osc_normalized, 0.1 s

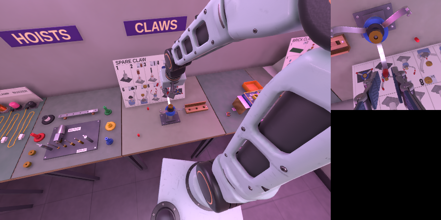R 435 175 1049, 37 12 -92, -32 95 0, 26. Camera -9 143 1519, 56 6 -83, 11 -99 0

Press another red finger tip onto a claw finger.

[-0.028, 0.025, 0.045, -0.002, 0.025, 0.000, 0.63]
